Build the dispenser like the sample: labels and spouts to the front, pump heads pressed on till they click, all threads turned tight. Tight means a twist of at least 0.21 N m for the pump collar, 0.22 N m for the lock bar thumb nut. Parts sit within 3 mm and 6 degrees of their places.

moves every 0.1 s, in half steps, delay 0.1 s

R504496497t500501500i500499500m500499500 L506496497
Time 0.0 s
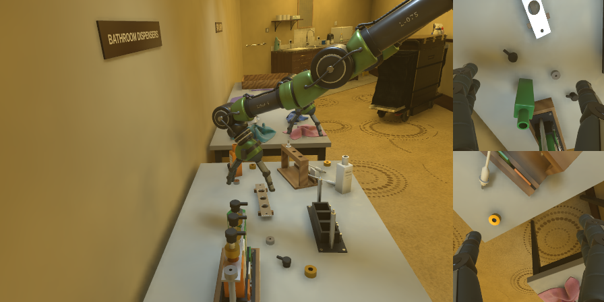C522 R581619598500600500413500549126t500425646i512574647m488574647e632533558 L509619479500600500587500451126t500575645i512426647m488426647e565525453

R509500507501498504500t500509500i500491500m500491500 L494490497503500506500
R519504520501496510500t500512500i500488500m500488500 L474480500508500511500
R538508539505492520500t500511499i500489499m500489499 L443462500514502524500
R556506557510486529500t500510499i500490499m500490499 L413442500519502536500
R582500567515480534500t500511500i500489500m500489500 L392420491523504547500
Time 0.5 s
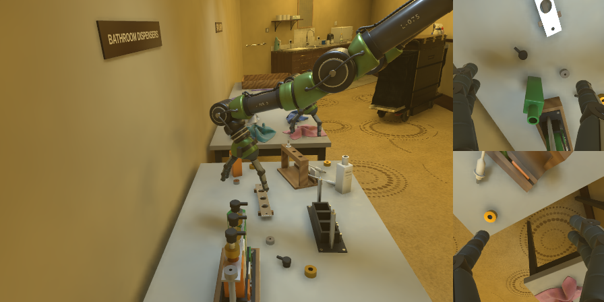C522 R584620602494600501412494547105t500438646i512560647m488560647e636536558 L503615480493600505586509450126t500575645i512426647m488426647e566528452

R603490568519478536500t500512500i500488500m500488500 L380398482526504555500
R623476557523476533500t500512500i500488500m500488500 L383380472524504559500
R635462544527474531500t500512500i500488500m500488500 L393368460523504561500
R643450526528474524500t500512500i500488500m500488500 L410360448519506564500
R641440512529476518500t500512500i500488500m500488500 L428352435517506564500
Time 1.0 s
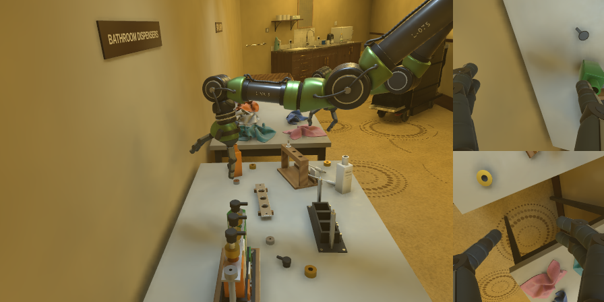C522 R606616614469594512410467529069t500456645i512543647m488543647e661555548 L478593476456587522574549453126t500575645i512426647m488426647e571536443

R623442501526480513500t500512500i500488500m500488500 L449348424513506563500
R598450492521484509500t500512500i500488500m500488500 L468346418509506563500
R564464493515490504500t500512500i500488500m500488500 L491348410505506562500
R534480495t500512500i500488500m500488500 L509350404500504561500
Rt500502500i500499500m500499500 L530354399496502559500
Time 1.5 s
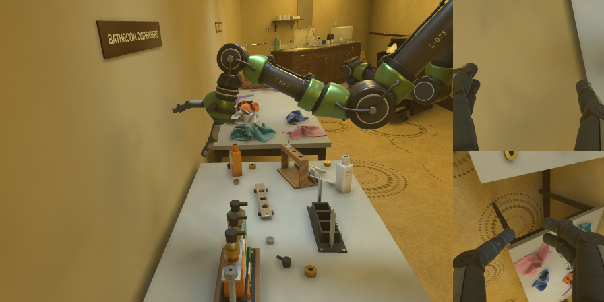C522 R627606614460589522411457512033t500475646i512525647m488525647e679563532 L469562461425558532543579456126t500575645i512426647m488426647e580546434

Rt500514495i500489497m500489497 L548362396492502556500
R502500500500500500500t500505500i500495500m500495500 L568370394489502554500
L582378392485500551500
Rt500506499i500495499m500495499 L598390391480498547500
Rt500524488i500481492m500481492 L610402392476496544500
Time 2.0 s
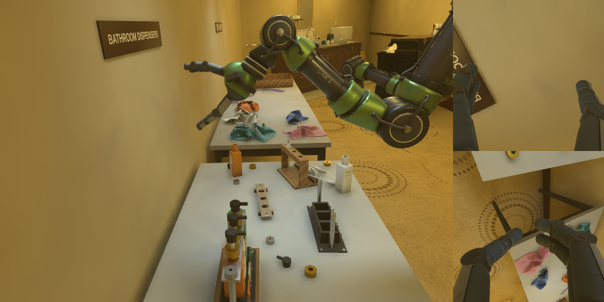C522 R628606614460589522410457511016t500484645i512517646m488517646e679563531 L479534439409528531510586450126t500575645i512426647m488426647e594556425

Rt500498501i500500501m500500501 L616420395473496538500
Ri500506503m500506503 L618436403472494532500
L605456417473494524500
Ri500504501m500504501 L586472435478494517500
L557484458485496510500
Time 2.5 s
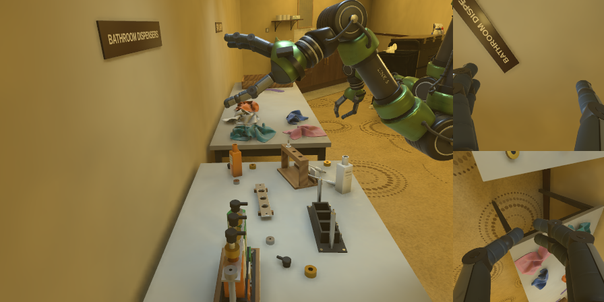C522 R628606614460589522411457511014t500484645i512515647m488515647e679563531 L501519418404510524492576435126t500575645i512426647m488426647e614562419

hold
L513498492
L504500497
hold
hold
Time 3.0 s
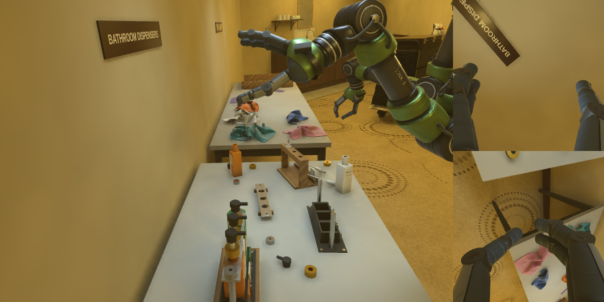C522 R628606614460589522410457511015t500483646i512516647m488516647e679563532 L506518415403508523490572432126t500575645i512426647m488426647e620564419

hold
hold
R504498497 L504498497
L504498497
hold
L504498497
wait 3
R502498500 B500500505
B499499517
B497497533
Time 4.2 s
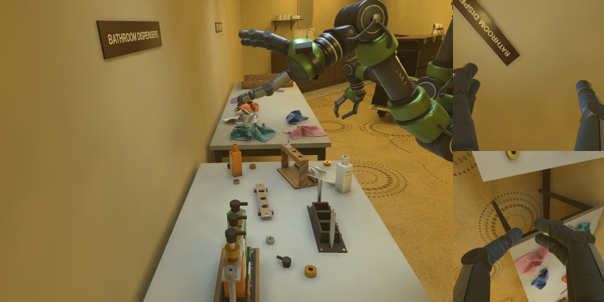C522 R627606614460589522410457511015t500483646i512516647m488516647e679563531 L507518414403508522490572432126t500575645i512426647m488426647e621564419

B496496548
B495496560
B495495568
B494495572
B494495571
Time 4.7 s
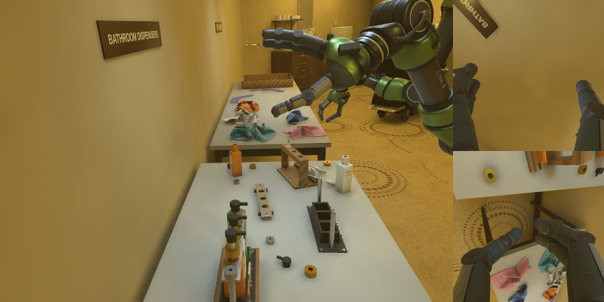C522 R603606603457589514410457495015t500483646i512516647m488516647e669563531 L520518384400508505503572431126t500575645i512426647m488426647e631564410

B495495565
B496495555
B497497542
R502500502 B498499526
hold
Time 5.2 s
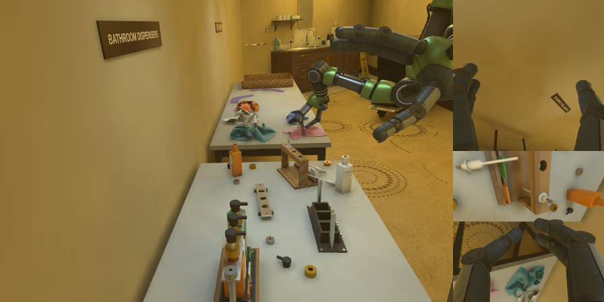C522 R577605584455589505413457475015t500483646i512516647m488516647e656563528 L543518353402508483518573433126t500575645i512426647m488426647e646564402

hold
hold
hold
hold
hold
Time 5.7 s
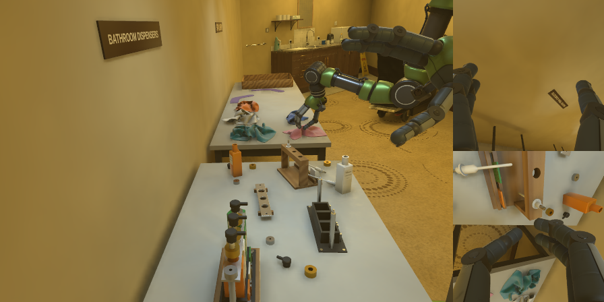C522 R575606582454589504414457474015t500483646i512516647m488516647e655563528 L545518350402508481519573434126t500575645i512426647m488426647e647564401

hold
hold
R502520500498500498500
R500544500495500495500
R500582500492500487500
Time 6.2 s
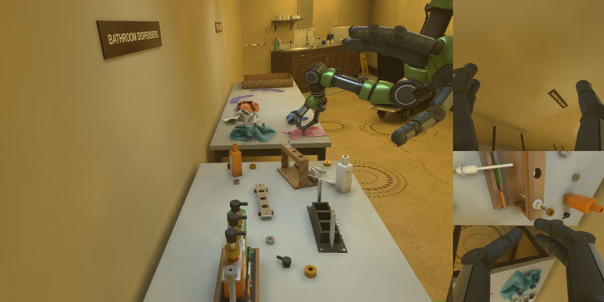C522 R575607582455589503413457474015t500483646i512516647m488516647e656563528 L545518350402508481519573434126t500575645i512426647m488426647e647564401

R500608502487500482500
R500622502485498478500
R500620502485498478500
R500602500490498483500
R502580500
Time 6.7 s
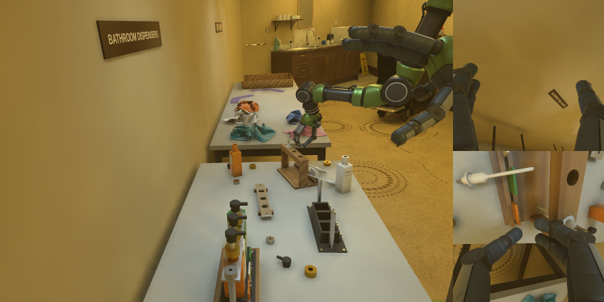C522 R575629583467594494409467477015t500483646i512516647m488516647e649561532 L545518350402508481519572434126t500575645i512426647m488426647e647564401

R504548497497500496500
hold
hold
hold
hold
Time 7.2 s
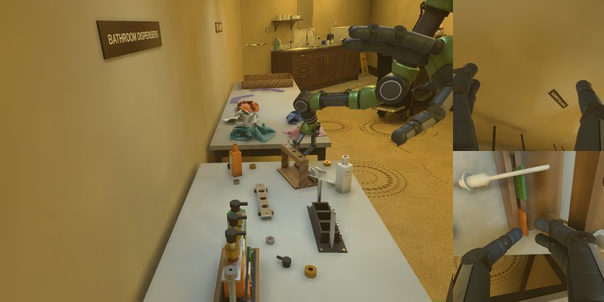C522 R575638582470595493408469478015t500483646i512516647m488516647e645560535 L545518350402508481519573434126t500575645i512426647m488426647e648564401

hold
hold
R500498500
R500498500
hold
R500498500
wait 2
R502516500
R502530500
R502540500
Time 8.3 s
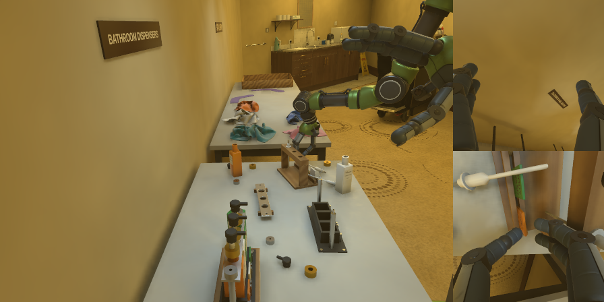C522 R575638583470595493408469478015t500483646i512516647m488516647e645559535 L545518350402508481519572434126t500575645i512426647m488426647e648564401

R502538500
R502526500
R504514499
hold
R502500500t500505500i500496500m500496500
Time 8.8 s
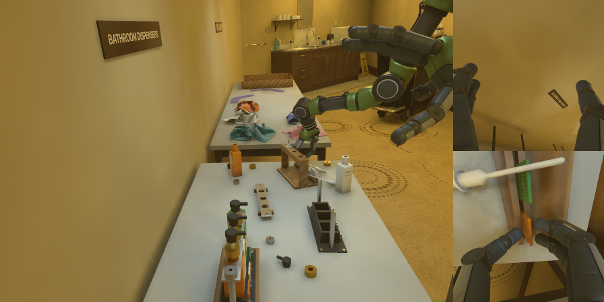C522 R575645583470595493408469478015t500483646i512516647m488516647e643559536 L545518351402508481519572434126t500575645i512426647m488426647e648564401

Ri500495500m500495500
Rt500506500i500495500m500495500
Rt500506500i500495500m500495500
Rt500506500i500495500m500495500
Rt500505500i500495500m500495500
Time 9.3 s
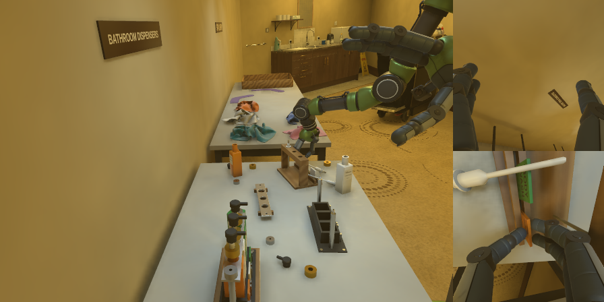C522 R575645583470595493408469478004t500490646i512511647m488511647e643559536 L545518350402508481519573434126t500575645i512426647m488426647e648564401

Rt500504498i500497498m500497498
Rt500509495i500493496m500493496
Rt500514492i500489494m500489494
Rt500515492i500488495m500489495
hold
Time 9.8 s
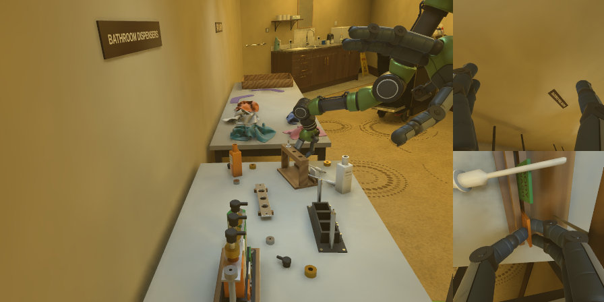C522 R575645583470595493408469478000t500492645i512509646m488509646e643559536 L545518350402508481519573434126t500575645i512426647m488426647e648564401

hold
R502482500t500513493m500489495
R502462500
R502436498503502504500
R503418495505502507500
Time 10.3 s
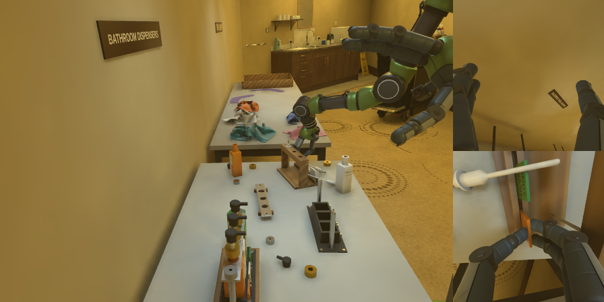C522 R575642583470595493408469478000t500492645i512508646m488508646e644559536 L545518350402508481519572434126t500575645i512426647m488426647e648564401

R505398489510502515500
R505384481513504520500
R507378465516504526500
R509380446516506530500
R511390418513506533500
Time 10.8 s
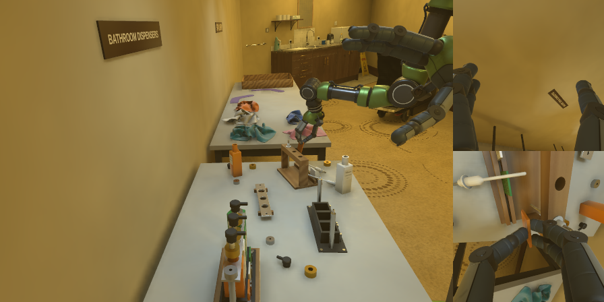C522 R575620579458591502411460477000t500492645i512508646m488508646e653562529 L545518350402508481519572434126t500575645i512426647m488426647e648564401

R511402391509506535500
R512420367503506534500
R512436353496508531500
R513454345489508524500
R512466343482506519500
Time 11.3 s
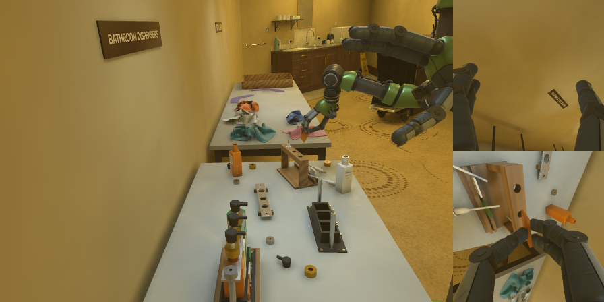C522 R576602555440579509421442479000t500492645i512508646m488508646e672565517 L545518350402508481519573434126t500575645i512426647m488426647e647564401

R512478341477506511500
R512486339475504506500
R510492339474504500500
R509496337471504498500
R509502337471506496500
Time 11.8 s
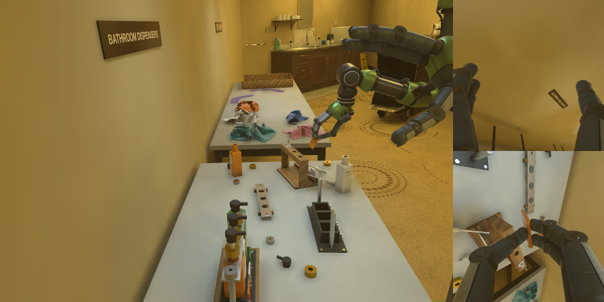C522 R577598523435576500424435491000t500492645i512508646m488508646e684564517 L545518350402508481519573434126t500575645i512426647m488426647e647564401

R511506337471506494500
R512512339473504492500
R512518339474504489500
R510528339477504483500
R510538341483504478500
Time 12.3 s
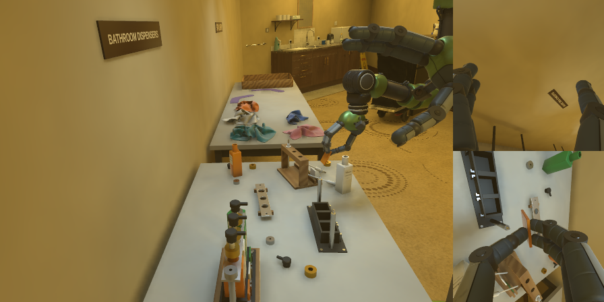C522 R578600489438578489422438506000t500492645i512508646m488508646e680564520 L545518350402508481519573434126t500575645i512426647m488426647e647564401

R507554350490504471500
R507572362497504464500
R504594386506504459500
R502610413514504458500
R500614445520504459500
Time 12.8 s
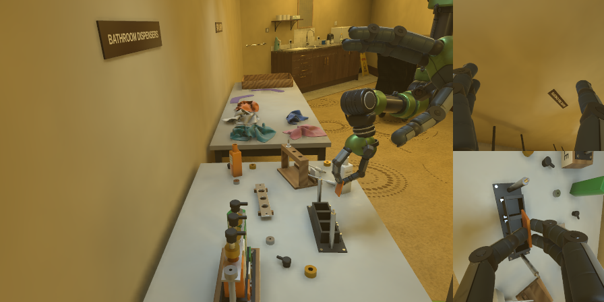C522 R579614461456589488410457511000t500492645i512508646m488508646e664564514 L545518350402508481519573434126t500575645i512426647m488426647e647564401

R500606470523504460500
R502586488520502469500
R501566496513502478500
R504540499
hold
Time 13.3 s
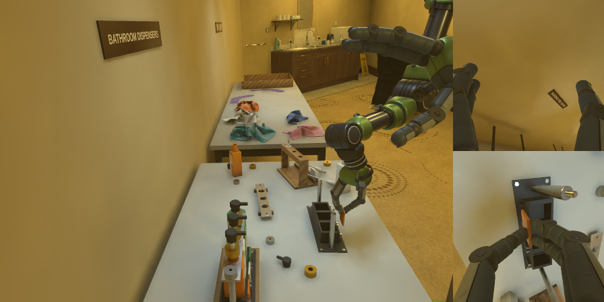C522 R579633456478598502403478509000t500492645i512508646m488508646e646560503 L545518350402508481519573434126t500575645i512426647m488426647e647564401

hold
hold
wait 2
R500498502
R496500503
R493502505
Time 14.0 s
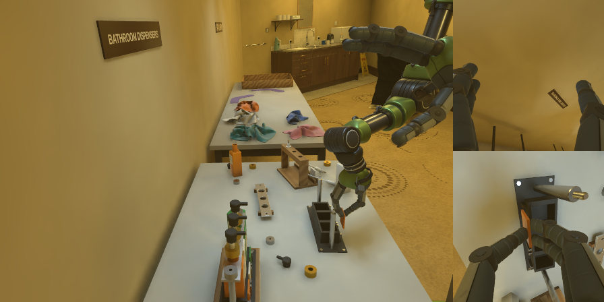C522 R579635456479598502403479509000t500492645i512508646m488508646e645560502 L545518350402508481519573434126t500575645i512426647m488426647e648564401

R491506507498498500500
R491506507
R493508505
R494510503498500500500
R496510503
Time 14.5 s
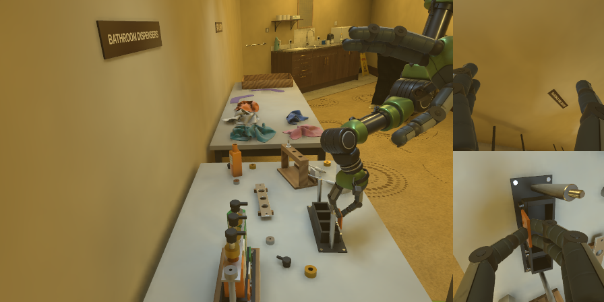C522 R577636456479598501403479509000t500492645i512508646m488508646e643559502 L545518350402508481519573434126t500575645i512426647m488426647e648564401

R498510502
R500510502t500513494i500488494
R500510502
R502512502
R502512502
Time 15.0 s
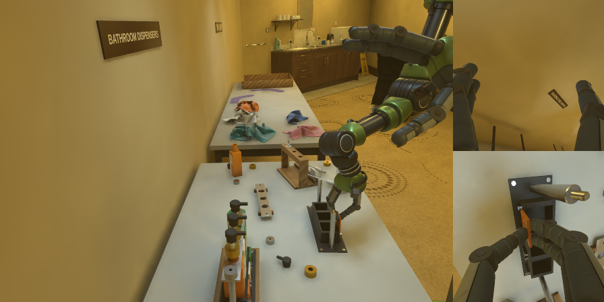C522 R576638456479598500403479509000t500492645i512508646m488508646e642559501 L545518350402508481519573434126t500575645i512426647m488426647e648564401

R502510502
R500508502
R502510502
R502510502
R502512502
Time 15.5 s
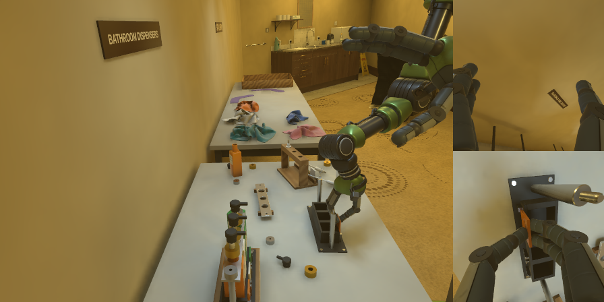C522 R576641456479598500403479509000t500492645i512508646m488508646e642559501 L545518350402508481519573434126t500575645i512426647m488426647e648564401

R502512502
R502514502
R502514502
R500514502
R502514502
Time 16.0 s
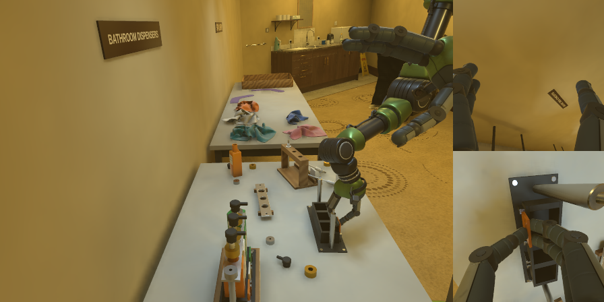C522 R576644456479598500403479509000t500492645i512508646m488508646e641558500 L545518350402508481519573434126t500575645i512426647m488426647e648564401

R502512502
hold
hold
hold
hold
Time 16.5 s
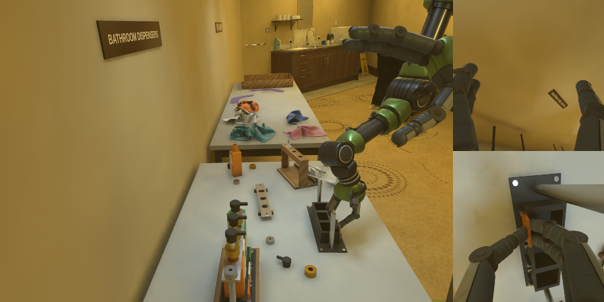C522 R576646456479598500403479509000t500492645i512508646m488508646e640558500 L545518350402508481519573434126t500575645i512426647m488426647e648564401

hold
hold
R503500504
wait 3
Rt500508497i500493497m500494498
Rt500501500i500499500m500499500
Rt500499500i500501500m500501500
Rt500498500i500502500m500502500
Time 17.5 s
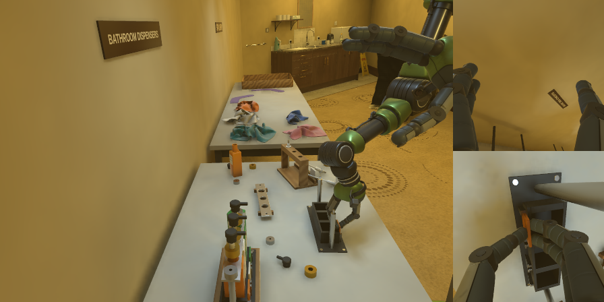C522 R576646457479598500403479509001t500491646i512509646m488509646e640558500 L545518350402508481519573434126t500575645i512426647m488426647e648564401

Rt500497499i500503499m500503499
Rt500497499m500503499
Rt500497500i500502500m500502500
Ri500502501m500502501
R502492502t500492501i500508501m500507501
R502474502t500487500i500513500m500513500
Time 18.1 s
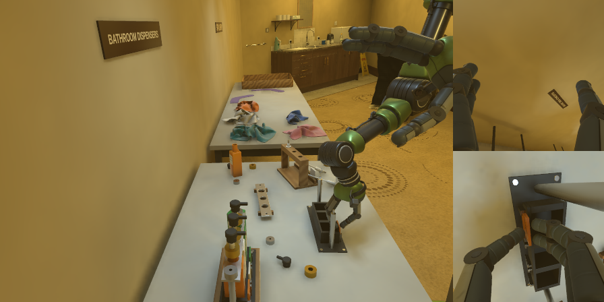C522 R576646457479598500403479509009t500486645i512513646m488513646e640558500 L545518350402508481519573434126t500575645i512426647m488426647e648564401

R503448504498502502500i500511500m500511500
R501422508497506505500t500493500
R505406520493510509500
R508404539488514514500
R513412565484516518500
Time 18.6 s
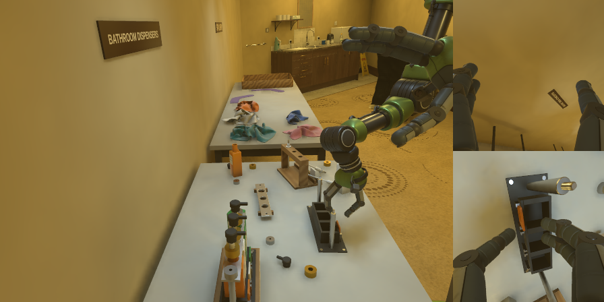C522 R576634458476597499404477513034t500474645i512525646m488525646e645560503 L545518350402508481519573434126t500575645i512426647m488426647e648564401

R516426597481522523500
R519440623481526523500
R520454643482532517500
R521466651484536512500
R521478651482538513500
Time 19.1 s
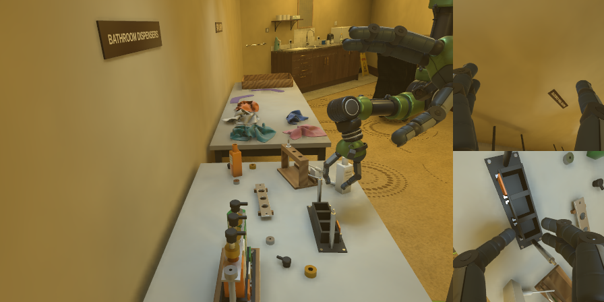C522 R579620479463592492411467532034t500474645i512525646m488525646e665564516 L545518350402508481519573434126t500575645i512426647m488426647e648564401

R521486649482538515500
R521492651480538517500
R521496653478540517500
R524500656478540517500
R524502656478540517500
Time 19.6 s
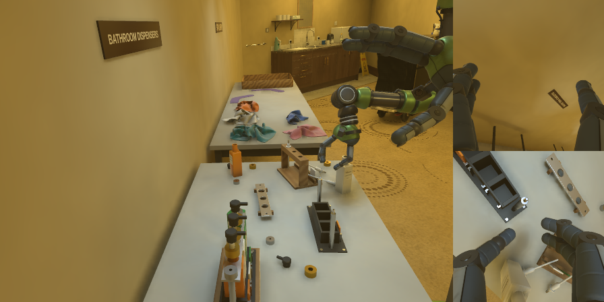C522 R584617510451587490427466560034t500474645i512525646m488525646e683564517 L545518350402508481519573434126t500575645i512426647m488426647e647564401

R521506653480538515500
R521510649482534513500
R520516641481532509500
R518522639483530506500
R518532641482528504500
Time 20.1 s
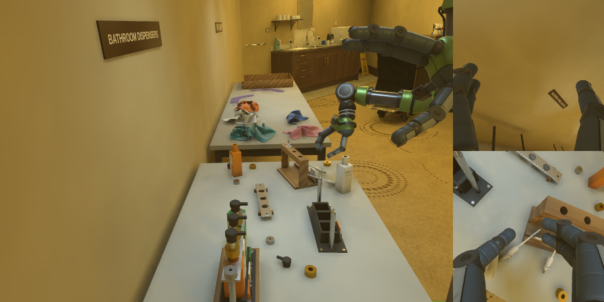C522 R588619543440580491450471582034t500474645i512525646m488525646e681564509 L545518350402508481519573434126t500575645i512426647m488426647e647564401

R518544639482526503500
R518558625481524497500
R514572601480520489500
R510586569477516479500
R506588542477512477500
